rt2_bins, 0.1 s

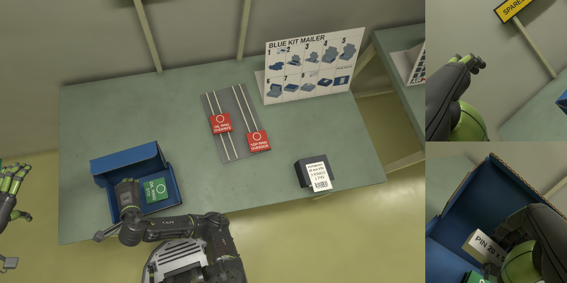R 419 22 978, 27 3 -96, 96 6 27, 21, tips 15 27 124, 21 64 125, 4 62 126, -12 60 122, -28 59 109. L 462 241 1167, 51 -30 -80, -70 40 -59, 96, tips 15 36 106, 21 -130 107, 4 -131 108, -12 -131 104, -30 -124 84. Base. Camera 181 -222 1945, 32 -10 -94, -31 -95 0

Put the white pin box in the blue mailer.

0 128 137 115 127 133 124 238 128 128 128 128 128 128 128 128 128 128 128 128 128 128 128 128 128 128 128 128 128 0 128 128 128 128 128 128 128 128 128 128 128 128 128 128 128 128 128 128
